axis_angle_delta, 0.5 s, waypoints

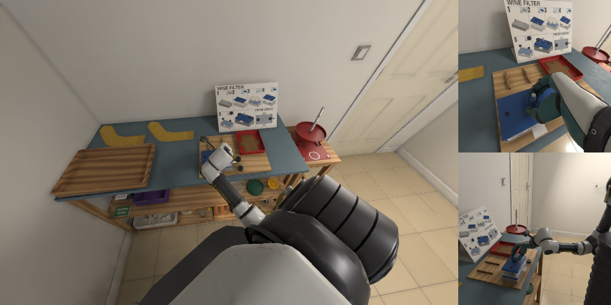R 482 -339 918, 50 14 -85, 26 -96 0, 24, tips 16 27 124, 24 65 125, 6 66 125, -10 43 56, -22 42 51. Base. Head -41 50. Camera 50 -54 1539, 49 -42 -77, -65 -76 0

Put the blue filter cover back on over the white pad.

position: 0.0 0.0 -0.7; rotation: 0.05 0.24 0.97 0.5; gripper: 0.9; thumb: 0.3 2.9 -1.1; index: -0.2 -1.5 -0.5; middle: 0.0 -1.5 -0.6; ring: 0.0 -0.1 0.1; little: 0.1 0.0 0.0
base: 0.0 0.0 0.0
